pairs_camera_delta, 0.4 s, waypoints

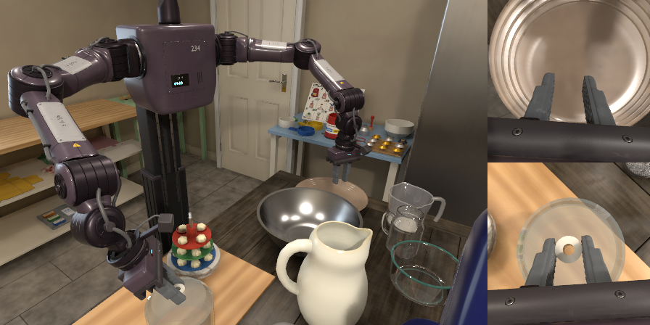R -129 249 610, 52 71 48, 25 42 -87, 26. L 342 59 1112, 0 90 43, -91 17 -37, 30. Base. Camera 618, 0 -90 -43

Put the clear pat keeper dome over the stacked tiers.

R: position x=-1 y=-132 z=-40 rotation rx=+0.1 ry=+0.0 rz=+0.0 grip=-6 | L: position x=+0 y=+0 z=+0 rotation rx=+0.0 ry=+0.0 rz=+0.1 | base forward=+0 left=+0 turn_left=+0.0
